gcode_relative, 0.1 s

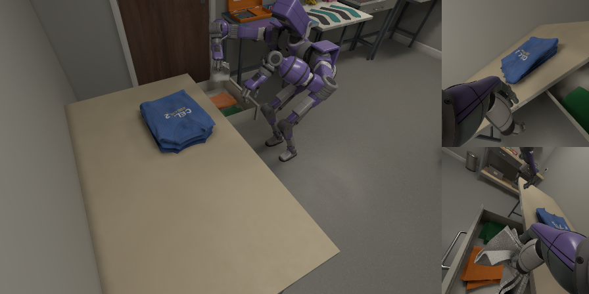R 582 -138 898, -2 -7 -100, 39 92 -7, 5, tips 19 40 123, 23 59 126, 4 60 125, -13 55 122. L 614 246 933, 0 0 -100, -100 0 0, 41, tips 15 -19 124, 21 -74 125, 4 -75 125, -13 -75 122. Base. Camera 1273 1102 1697, -34 -59 -73, -87 49 2

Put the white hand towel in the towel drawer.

T1 G91 G1 X-1.4 Y-3.1 Z-5.7 A-0.9 B0.2 C2.9 S0.0
T2 G91 G1 X0.0 Y0.0 Z0.0 A0.0 B0.0 C0.0 S41.2
